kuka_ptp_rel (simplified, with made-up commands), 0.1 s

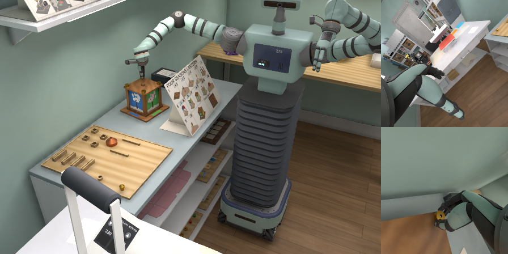R joints 78 107 -103 84 -129 112 -76, 254 -676 173, 0 1 -100, -86 -50 -1, 17, tips 12 23 105, 20 52 106, 5 52 105. L joints 114 80 -65 97 131 -113 82, 470 259 512, 0 0 -100, -100 0 0, 81, tips 13 10 103, 18 -89 104, 3 -90 105. Torso joints 309. Base. Camera 1768 381 1036, -75 -37 -55, -45 90 0

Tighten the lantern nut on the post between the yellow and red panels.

R: PTP_REL {A1 2.35, A2 -3.16, A3 -4.82, A4 -7.97, A5 5.72, A6 3.87, A7 3.70}
R: GRIP(1.6)
